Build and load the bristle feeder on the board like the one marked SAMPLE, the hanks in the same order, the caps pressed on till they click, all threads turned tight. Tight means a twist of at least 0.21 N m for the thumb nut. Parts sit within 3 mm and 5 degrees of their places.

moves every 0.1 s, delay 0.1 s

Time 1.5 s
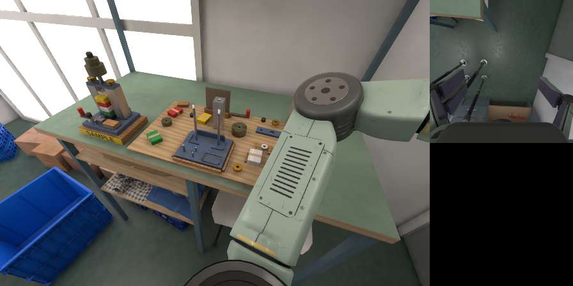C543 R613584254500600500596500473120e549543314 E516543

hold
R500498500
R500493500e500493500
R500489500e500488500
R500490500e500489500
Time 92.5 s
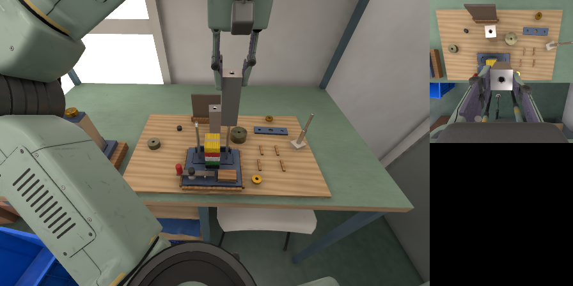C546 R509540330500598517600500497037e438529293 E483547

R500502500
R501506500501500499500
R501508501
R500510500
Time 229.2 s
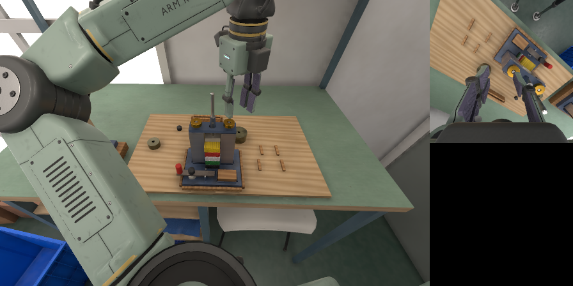C546 R518561337500600500419500441053e443535303 E483547

R521530524500492500500e514506516
R515537524501491500500e509511514
R505540524501491499500e501515510
R496541523500491499500e495518507
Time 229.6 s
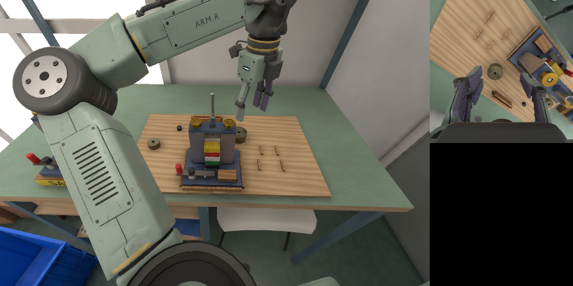C546 R526575348499600500427499432070e448538310 E483547

R491540521500492500500e492518505
R490538517501493500500e491518503
R492530512501495500500e492514501
R494520508501497500500
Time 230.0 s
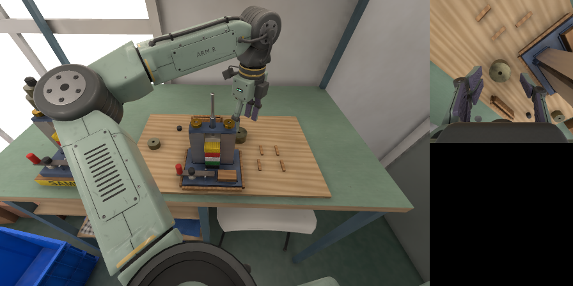C546 R522592356500600500435499424070e445546312 E483547

R497509504
R499503501
R500501499500500500500
R500500499
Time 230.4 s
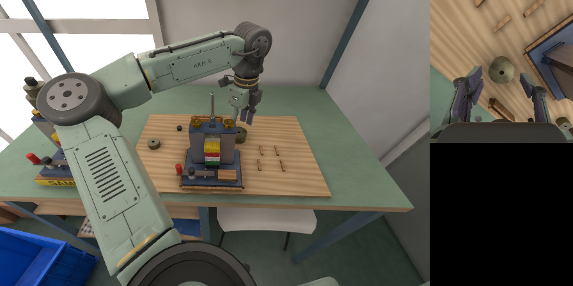C546 R521595358500600500437500423070e444547312 E483547

R500501500
R500507500
R501514500500500499500
R501518500
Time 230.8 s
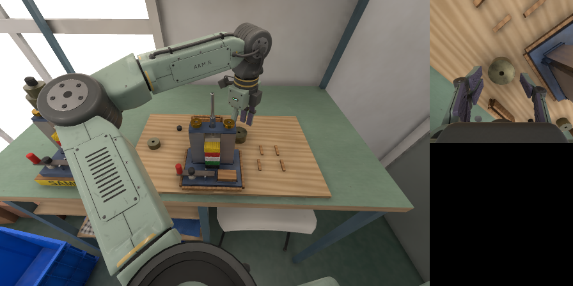C546 R521598357500600500437500423070e444549312 E483547

R500518500e498506501
R500515499
R500510499
R500505500
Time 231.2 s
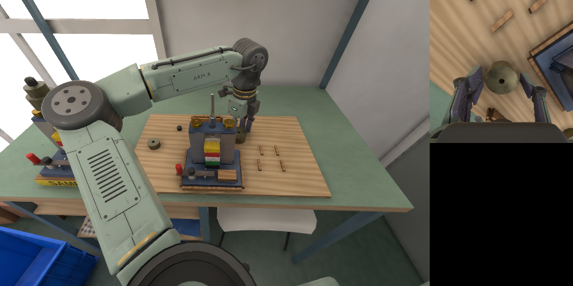C546 R521605357500600500437500423070e443552312 E483547

hold
hold
R500500500500500500460
R500500500500500500460
R500500500500500500460
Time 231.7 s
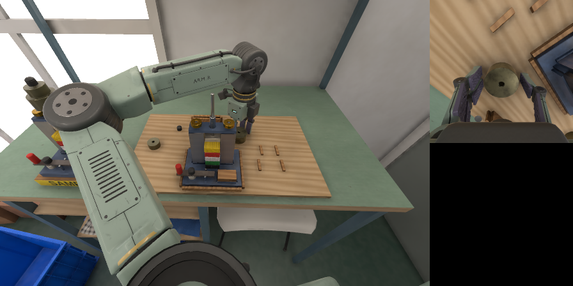C546 R521606357500600500437500423067e443552313 E483547

R500500500500500500460
R500500500500500500460
R500500501500500500490
R500500501500500500490
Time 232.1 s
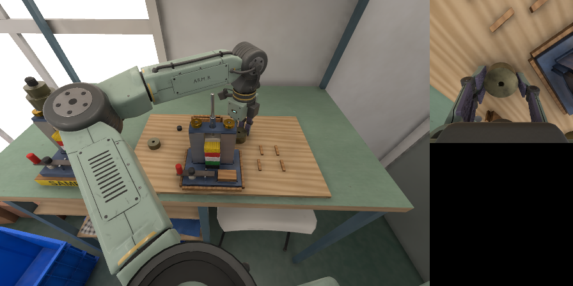C546 R521606357500600500437500423055e443552313 E483547

R500500501500500500490
hold
hold
hold
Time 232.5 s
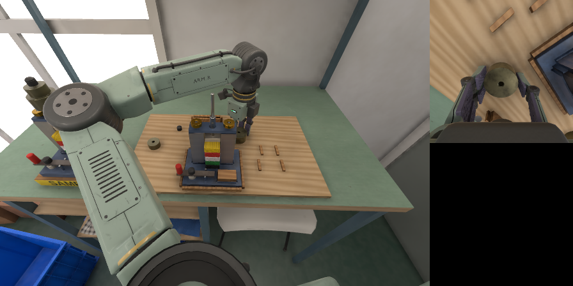C546 R521606357500600500437500423055e443552313 E483547

hold
R500497501
R501491500
R502479497
R504468494501499500500e504483496
R508458487500493500500e507475494
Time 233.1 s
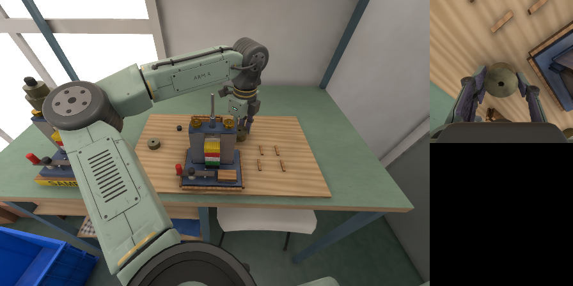C546 R522600356500600500437500423055e444548312 E483547

R511450481500486500500e509469491
R510447476500480500500e507472490
R504447475500475500500e504480491
R495445477499472500500
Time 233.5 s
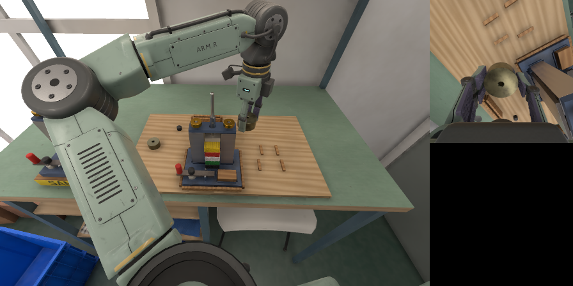C546 R526579348500600501456501410055e446537308 E483547

R487444481499471500500e498482486
R481445484500470500500e496481483
R477448486500471500500e496476476
R473454486499474501500e493483478
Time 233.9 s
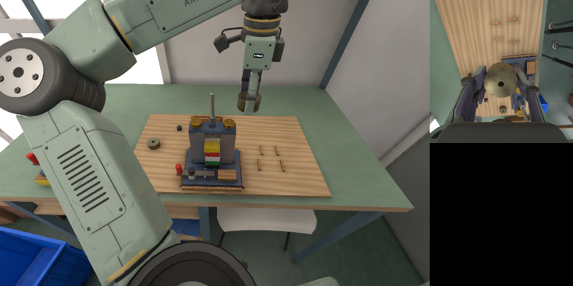C546 R520556340501600501499501400055e445528299 E483547

R469461486499476501500e490491482
R468476488500481500500e485495479
R469489488500485500500e481497474
R474500489499490500500e482501478
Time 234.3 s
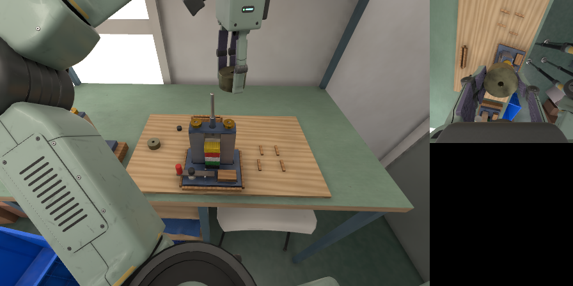C546 R507542334500600501531501405055e439525290 E483547

R481505493499494500500e486504485
R489504497500497501500
R496500499500499501500
hold
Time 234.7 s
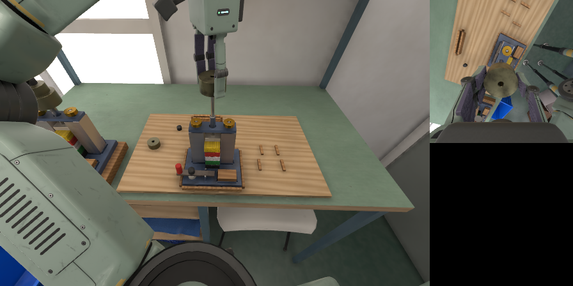C546 R500544331500600500539500408055e435526286 E483547

hold
R501502499
R501504499
R501506499
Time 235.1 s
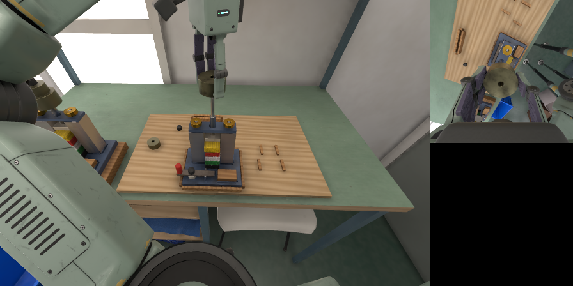C546 R500545331500600500538500408055e434526286 E483547

R500509500
R500515500
R500520500
R500524500e491510499
